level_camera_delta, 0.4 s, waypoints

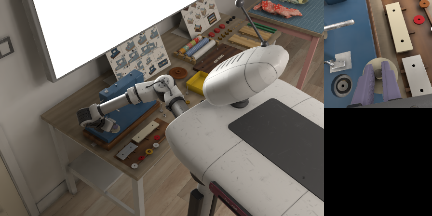R -226 1136 1149, 41 74 53, 79 -1 -61, 13. Base. Camera 1266, 0 66 75, 100 0 0

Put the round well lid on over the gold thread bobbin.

R398510509501499501497 B500500500
